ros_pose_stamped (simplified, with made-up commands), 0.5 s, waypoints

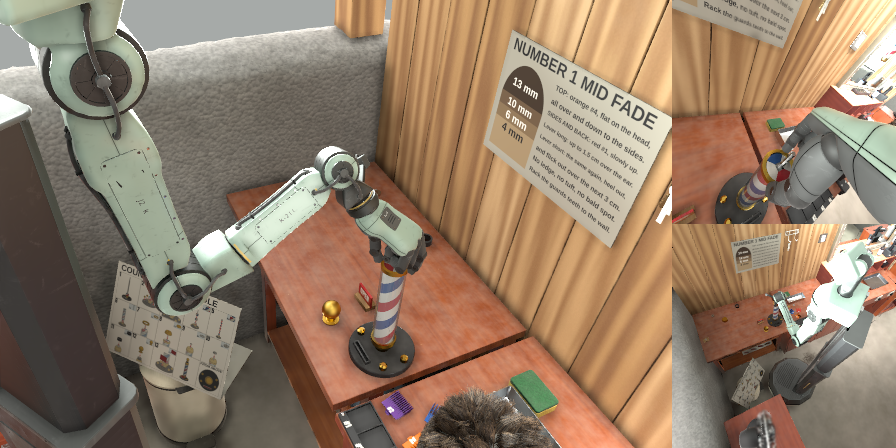R 466 -293 1055, 14 1 -99, 10 -99 1, 35, tips 20 18 149, 20 90 150, 8 53 79, -13 51 71. Base. Camera -323 -575 1836, 68 37 -64, 51 -86 5
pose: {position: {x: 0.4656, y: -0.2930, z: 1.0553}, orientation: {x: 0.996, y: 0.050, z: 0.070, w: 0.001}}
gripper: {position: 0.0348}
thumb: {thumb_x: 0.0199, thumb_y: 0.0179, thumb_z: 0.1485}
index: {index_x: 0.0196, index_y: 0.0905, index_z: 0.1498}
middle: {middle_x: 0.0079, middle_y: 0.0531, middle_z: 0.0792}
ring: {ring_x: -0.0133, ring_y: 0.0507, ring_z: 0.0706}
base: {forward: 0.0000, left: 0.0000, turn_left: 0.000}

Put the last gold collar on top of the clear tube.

pose: {position: {x: 0.4654, y: -0.2924, z: 1.0525}, orientation: {x: 0.996, y: 0.050, z: 0.068, w: -0.006}}
gripper: {position: 0.0197}
thumb: {thumb_x: 0.0200, thumb_y: 0.0205, thumb_z: 0.1485}
index: {index_x: 0.0195, index_y: 0.0882, index_z: 0.1498}
middle: {middle_x: 0.0079, middle_y: 0.0532, middle_z: 0.0800}
ring: {ring_x: -0.0133, ring_y: 0.0507, ring_z: 0.0705}
base: {forward: 0.0001, left: 0.0000, turn_left: 0.000}
